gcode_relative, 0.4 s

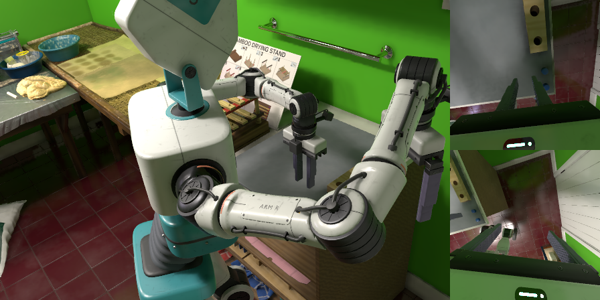R 439 -301 318, 0 0 -100, 0 -100 0, 128. L 383 85 84, -1 1 -100, 39 -92 -1, 38. Base. Camera 1 -882 923, 13 82 -56, 96 -24 -13

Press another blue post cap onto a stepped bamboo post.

T2 G91 G1 X25.5 Y-50.8 Z-22.6 A0.0 B-0.5 C-0.5 S38.1
